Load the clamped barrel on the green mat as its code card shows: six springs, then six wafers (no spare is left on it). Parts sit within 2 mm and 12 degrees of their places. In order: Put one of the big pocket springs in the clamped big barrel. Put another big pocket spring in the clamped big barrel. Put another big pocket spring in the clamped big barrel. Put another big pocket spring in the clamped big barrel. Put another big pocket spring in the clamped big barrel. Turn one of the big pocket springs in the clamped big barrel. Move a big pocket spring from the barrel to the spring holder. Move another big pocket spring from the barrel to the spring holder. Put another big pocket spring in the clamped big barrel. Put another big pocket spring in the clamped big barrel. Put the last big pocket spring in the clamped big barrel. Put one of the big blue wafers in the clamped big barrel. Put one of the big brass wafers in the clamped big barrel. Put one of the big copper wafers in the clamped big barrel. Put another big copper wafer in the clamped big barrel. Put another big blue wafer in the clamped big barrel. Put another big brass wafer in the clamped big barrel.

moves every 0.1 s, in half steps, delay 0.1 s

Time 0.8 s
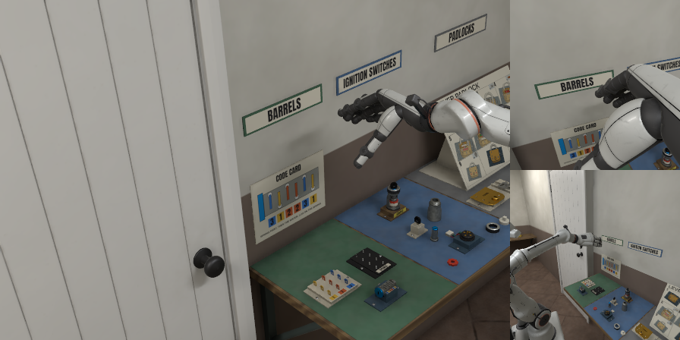C530 R544678591426565516494469595136t521485675i530648677m506649678r482650673l460647646e682680500

B458540499
B463535499
B470529499
B479521500
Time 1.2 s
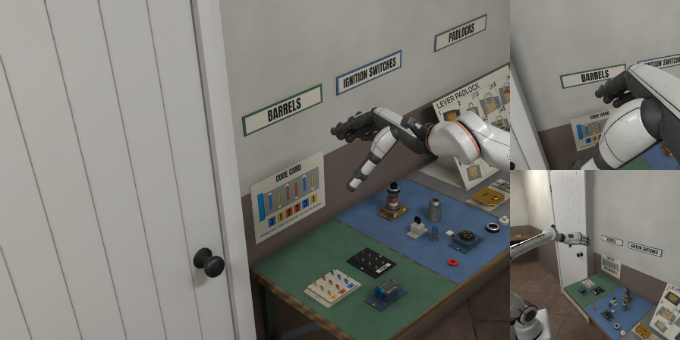C530 R538678567426565517494468595136t521484675i530648677m506649678r482650673l460647646e675680475

B488512500
hold
hold
hold
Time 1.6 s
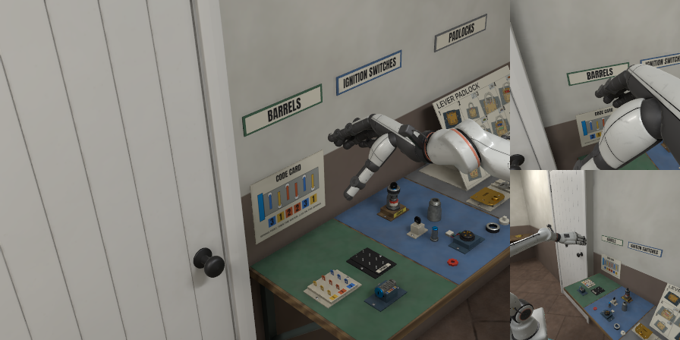C530 R536678562426565517494468595136t521484675i530648677m506649678r482650673l460647646e672680467

hold
hold
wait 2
Rm500499500
Ri498500500m500483501r500491501l500499501
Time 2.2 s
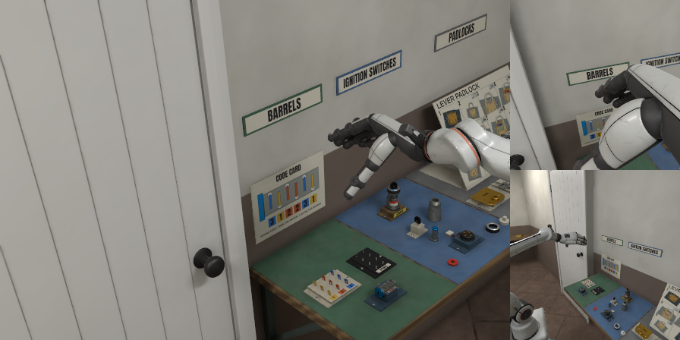C530 R536678562426565517494469595136t521484675i530648677m506649678r482650673l460647646e672680467

Ri495500500m500438481r500454496l502475509
Ri493500499m502420447r502415462l507431500
Ri494500499m503440437r503425433l510413463
Rm502477455r502462432l507441432
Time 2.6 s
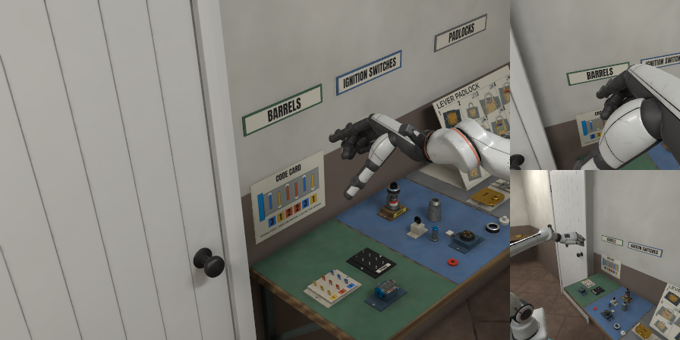C530 R536678562426565517494469595110t521484675i525648677m506585656r483595664l463613655e672680467

Rm501495482l503480447
Rm501499491r501499487l499503476
Rm501500494r501500497l500502494
Rm500500496r501500497l501501496
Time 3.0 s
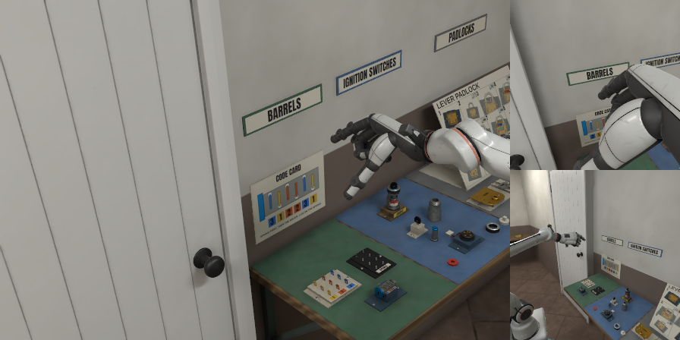C530 R536678562426565517494469595099t521484675i522648676m509562610r485557597l469555589e672680467

Rr500500498
Rl501500498
hold
R503504503501500498500t500505501i500487502
R506514508500498492500t500511501i500482502
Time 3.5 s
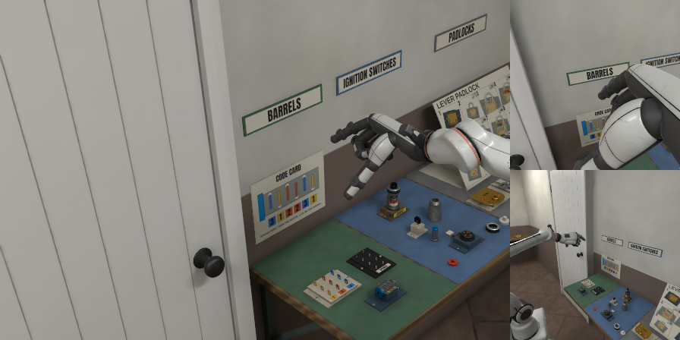C530 R536678562426565517494469595099t521484675i522648676m509562606r486557594l470556585e672680467

R510526516501496484500t500512501i500483501
R516538524502492478500t500513500i500487500
R518550530504490474500t500512500i500487500
R523560536503488470500t500512500i500487500
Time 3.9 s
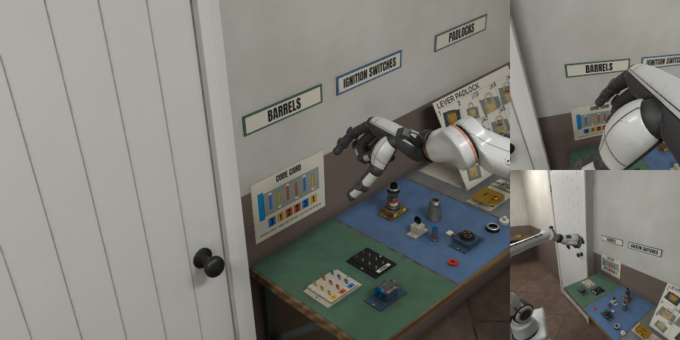C530 R538684565433573515487469594075t522498677i522627678m509562606r486557594l470556585e669679467

R524566539502486467500t500513500i500487494
R527572542502484467500t500512500i500488487
R527574542503480470500t500510499i502488480
R529578544502478471500t500509494i502489485
